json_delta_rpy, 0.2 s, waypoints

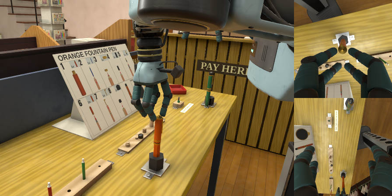R 250 -299 330, 0 0 -100, -97 26 0, 112, tips 19 -66 131, 19 66 131, -19 66 131, -19 -66 131. L 375 84 162, -10 3 -99, 52 85 -2, 21, tips 18 18 131, 19 -19 131, -19 -10 131, -19 11 130. Base. Camera 305 626 397, 15 -93 -34, -98 -17 4

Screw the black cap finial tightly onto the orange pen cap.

{"right": {"position": {"x": -0.1, "y": 0.1, "z": 0.1}, "thumb": {"thumb_x": 0.0, "thumb_y": 0.1, "thumb_z": 0.0}, "index": {"index_x": 0.0, "index_y": -0.1, "index_z": 0.0}, "middle": {"middle_x": 0.0, "middle_y": -0.1, "middle_z": 0.0}}, "left": {"position": {"x": 3.2, "y": -11.8, "z": 12.6}, "rotation": {"roll": -0.3, "pitch": -0.3, "yaw": -8.0}, "grip": 0.27, "thumb": {"thumb_x": 0.0, "thumb_y": 4.0, "thumb_z": 0.0}, "index": {"index_x": 0.0, "index_y": -3.0, "index_z": 0.0}, "middle": {"middle_x": 0.0, "middle_y": -10.5, "middle_z": 0.0}, "ring": {"ring_x": 0.0, "ring_y": 11.0, "ring_z": 1.0}}, "base": {"forward": -0.1, "left": 0.1, "turn_left": 0.0}}
